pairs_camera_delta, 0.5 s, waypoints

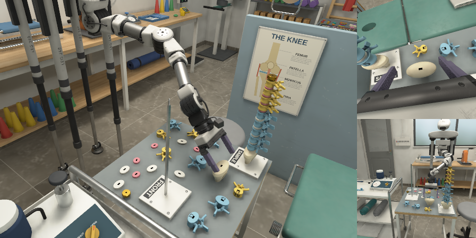R 160 142 868, 52 85 9, -59 43 -68, 110. Base. Camera 1407, 5 -83 -56

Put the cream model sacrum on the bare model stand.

position x=-8 y=+33 z=+16 | base forward=+0 left=+0 turn_left=+0.0
